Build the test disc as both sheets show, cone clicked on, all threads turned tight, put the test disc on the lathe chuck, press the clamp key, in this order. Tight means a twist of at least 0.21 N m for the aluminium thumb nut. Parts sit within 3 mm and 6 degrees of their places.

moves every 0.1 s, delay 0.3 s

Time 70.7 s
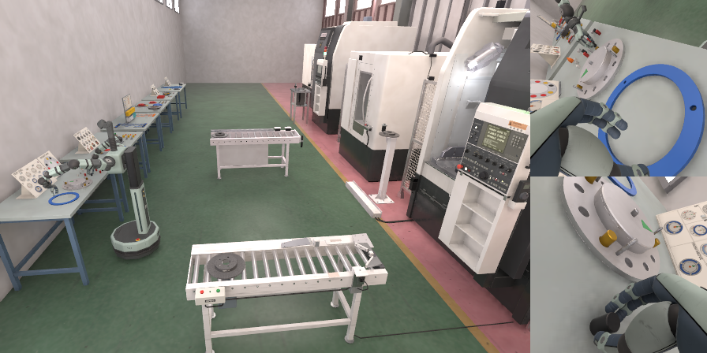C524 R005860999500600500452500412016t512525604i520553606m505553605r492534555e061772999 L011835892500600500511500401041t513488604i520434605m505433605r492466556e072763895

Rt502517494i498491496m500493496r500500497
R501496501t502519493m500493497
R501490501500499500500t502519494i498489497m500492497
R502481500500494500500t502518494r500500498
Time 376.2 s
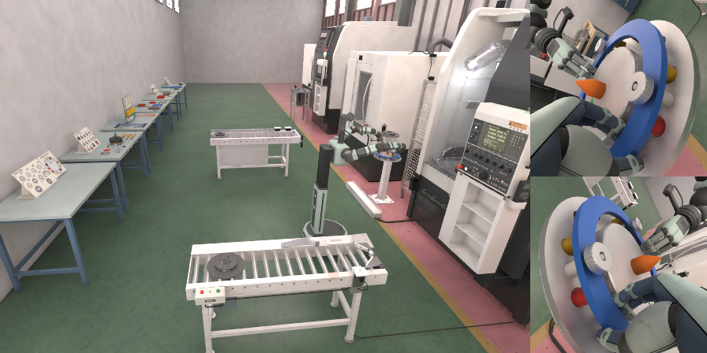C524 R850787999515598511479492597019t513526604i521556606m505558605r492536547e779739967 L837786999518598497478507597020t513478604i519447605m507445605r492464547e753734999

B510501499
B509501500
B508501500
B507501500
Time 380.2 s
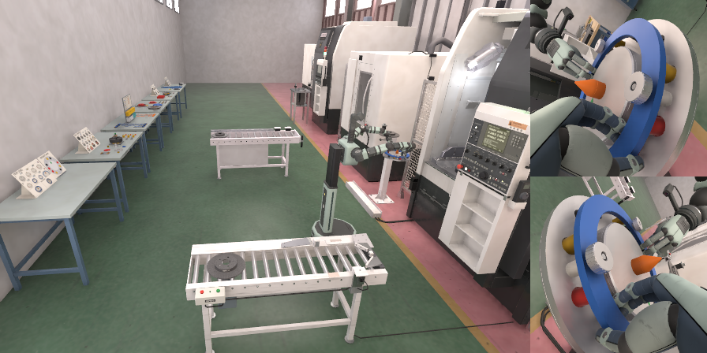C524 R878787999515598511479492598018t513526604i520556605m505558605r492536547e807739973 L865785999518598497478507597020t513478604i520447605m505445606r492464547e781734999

B509501500
B508500500
B508500500
B506501500
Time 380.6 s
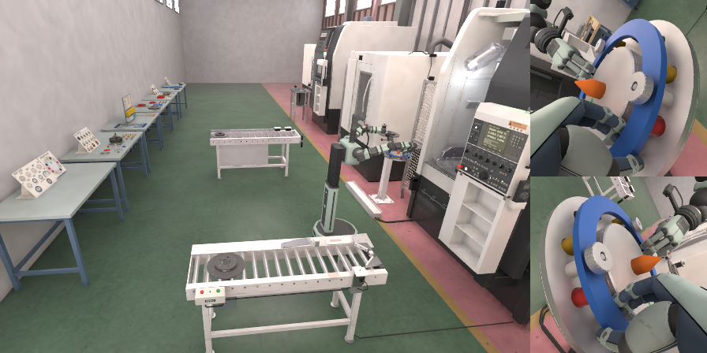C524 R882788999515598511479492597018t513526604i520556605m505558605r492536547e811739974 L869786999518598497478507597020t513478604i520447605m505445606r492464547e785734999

B504501500
hold
B501500500
B502500500
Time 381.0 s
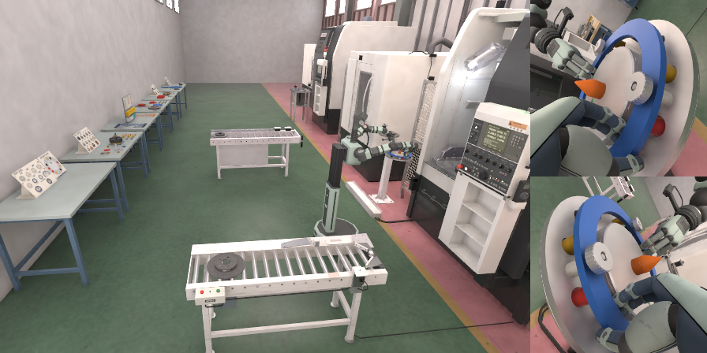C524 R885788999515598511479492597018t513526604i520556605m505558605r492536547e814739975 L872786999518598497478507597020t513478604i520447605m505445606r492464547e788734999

B503500500
B504500500
B505501499
B507501499
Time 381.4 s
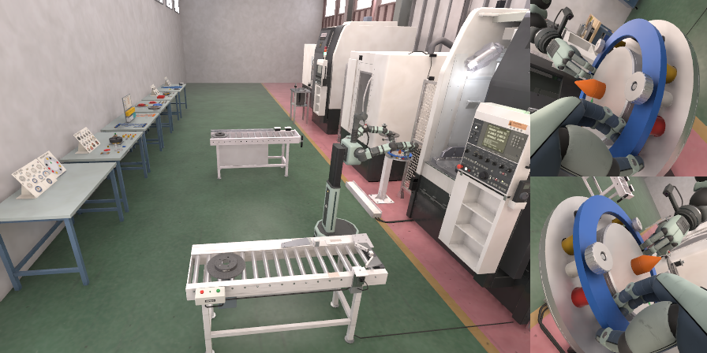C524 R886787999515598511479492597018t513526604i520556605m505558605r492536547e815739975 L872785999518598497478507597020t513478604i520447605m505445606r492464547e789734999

B508501500
B508501501
B509501500
B510501499
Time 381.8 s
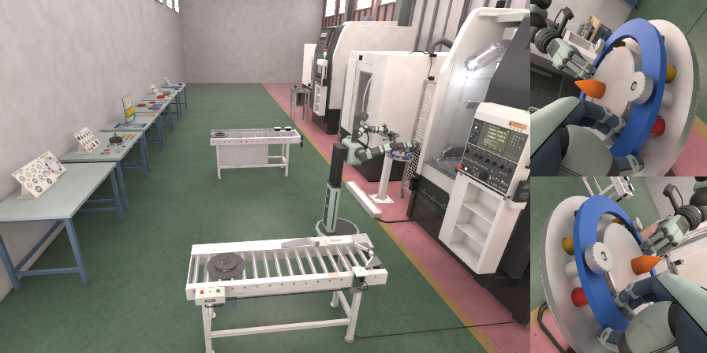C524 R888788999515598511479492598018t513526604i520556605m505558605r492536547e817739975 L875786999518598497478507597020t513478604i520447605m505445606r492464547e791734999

B510501500
B510501500
B510501500
B510501500
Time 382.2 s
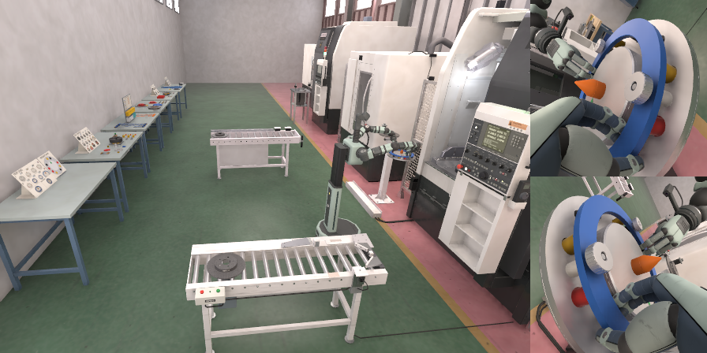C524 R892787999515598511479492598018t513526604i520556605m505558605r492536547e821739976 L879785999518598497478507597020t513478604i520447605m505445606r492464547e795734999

B510501500
B509501500
B508501500
B508501500
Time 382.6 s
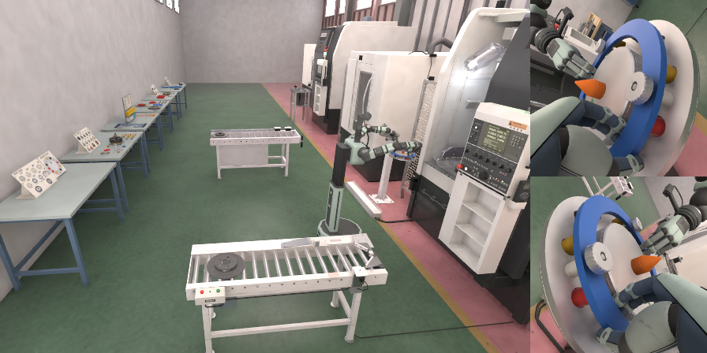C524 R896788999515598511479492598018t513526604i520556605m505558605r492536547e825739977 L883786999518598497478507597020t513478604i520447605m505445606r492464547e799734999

B507501499
B506500499
B505500500
B504500500
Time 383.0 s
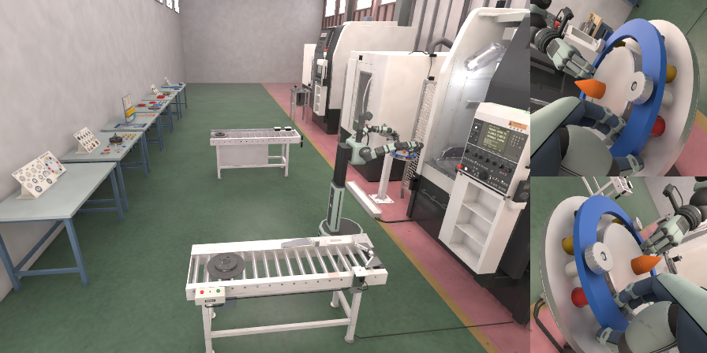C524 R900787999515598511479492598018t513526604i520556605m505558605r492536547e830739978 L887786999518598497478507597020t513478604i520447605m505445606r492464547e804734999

hold
hold
B501500501
B502501500
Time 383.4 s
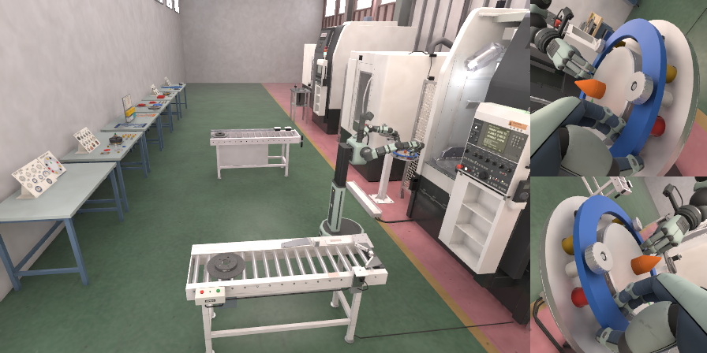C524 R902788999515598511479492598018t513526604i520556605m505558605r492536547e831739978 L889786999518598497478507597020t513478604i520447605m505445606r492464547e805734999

B503501500
B504500500
B506500500
B507501500
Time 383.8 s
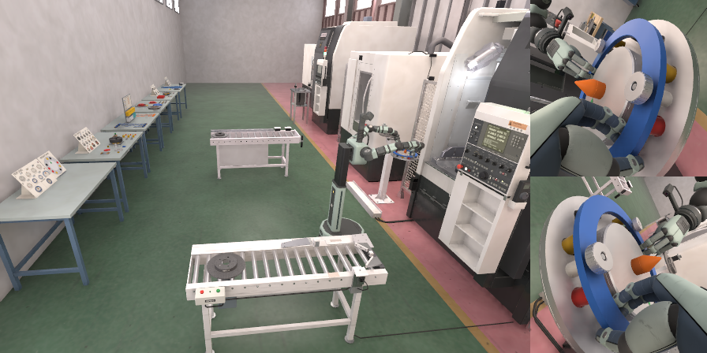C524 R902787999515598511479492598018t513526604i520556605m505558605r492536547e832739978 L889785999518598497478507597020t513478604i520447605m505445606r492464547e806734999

B508501500
B509501500
B510501500
B510501500
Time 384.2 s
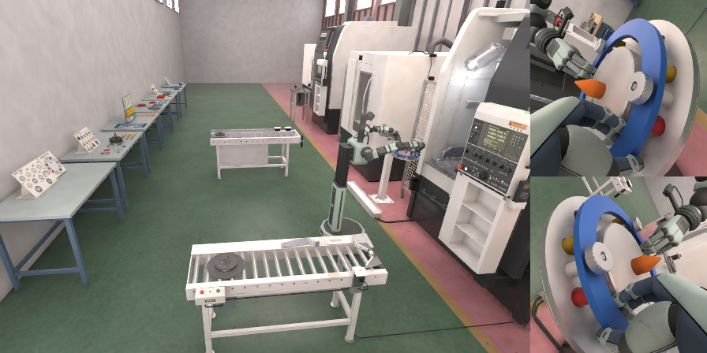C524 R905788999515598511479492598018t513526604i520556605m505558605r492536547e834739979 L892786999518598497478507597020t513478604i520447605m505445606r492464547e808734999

B510501500
B510501499
B510501499
B510501500
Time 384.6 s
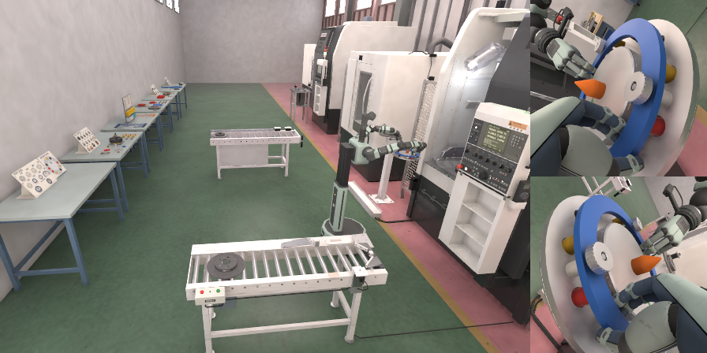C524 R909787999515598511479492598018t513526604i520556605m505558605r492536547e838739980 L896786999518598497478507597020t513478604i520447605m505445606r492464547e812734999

Ri497484494 B510501500
B509501500
B508501500
Rt504532484 B507501500
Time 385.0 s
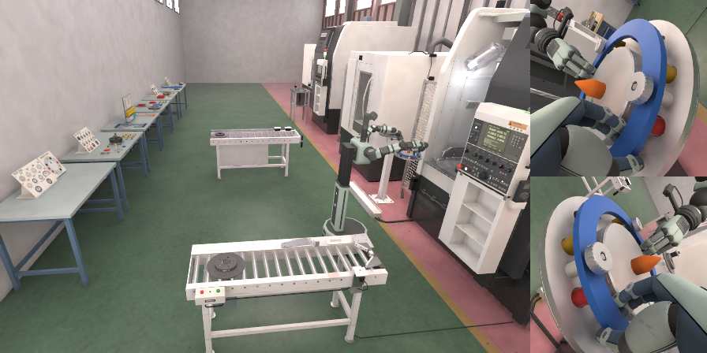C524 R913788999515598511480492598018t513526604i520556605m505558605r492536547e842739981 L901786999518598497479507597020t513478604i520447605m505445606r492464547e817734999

B507501500
B506500500
B504500500
B502500500
